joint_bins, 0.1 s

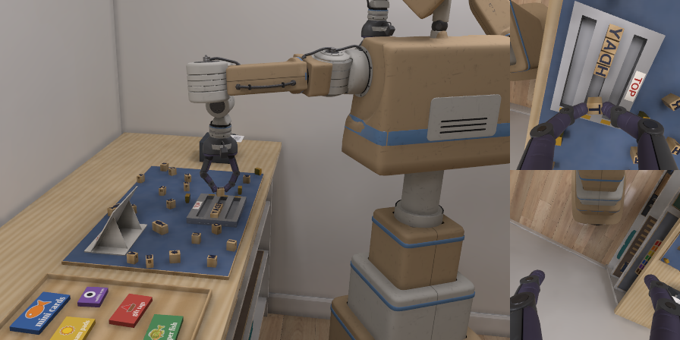R joints 148 -13 -118 76 -63 64 90, 346 -12 351, 0 0 -100, 0 100 0, 126, tips 0 -74 146, 0 74 147. L joints 99 97 -105 124 -84 -5 23, 206 502 68, 0 0 -100, 8 100 0, 15, tips 0 16 146, 0 -16 146. Torso joints 494. Base. Camera -1132 835 629, 89 -29 -35, -30 -95 2

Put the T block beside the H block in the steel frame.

127 128 128 129 128 127 128 255 128 128 128 128 128 128 118 134 134 130 131 127 104 1 128 128 128 128 128 128 129 128 128 128
